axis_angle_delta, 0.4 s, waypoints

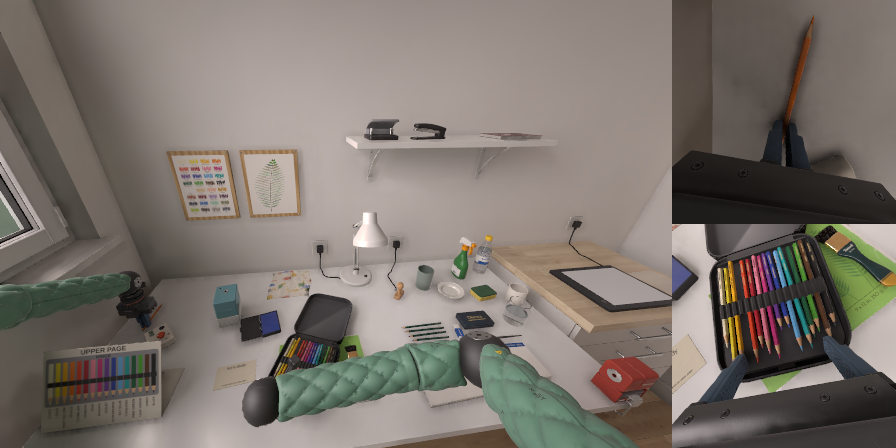R 539 197 51, 55 -9 -83, -16 -99 0, 105. L 725 874 12, 0 0 -100, 25 -97 0, 7. Base. Camera 150 21 790, 89 12 -43, 14 -99 0

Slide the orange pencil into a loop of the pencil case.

right position: 0.2 -0.2 -1.1; rotation: -0.03 0.85 -0.52 0.6; gripper: 10.4
left position: 0.2 -0.2 1.8; rotation: -0.17 0.23 -0.96 0.5; gripper: 0.0
base: 0.0 0.0 0.0
